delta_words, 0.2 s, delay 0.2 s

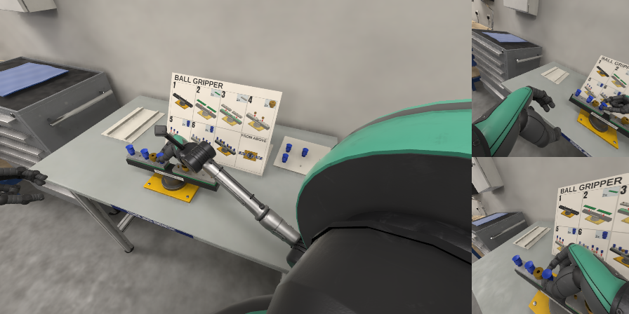R -230 447 462, -75 65 8, 7 -4 100, 7, tips 16 31 124, 16 60 126, 7 45 63, -10 43 55, -22 42 50. L -455 384 283, 66 64 39, 51 0 -86, 40, tips 15 -19 124, 24 -75 125, 7 -74 125, -10 -40 66, -22 -39 59. Base. Head -42 43. Camera 567, 1 70 72, 100 -2 0

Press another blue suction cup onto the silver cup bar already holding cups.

R right 0 tipaway 0 open 4t500497500i500503500m500500500r500500500l500500500 L right 0 open 1t500500500i500500500m500500500r500500500l500500500 B500500500 E501500
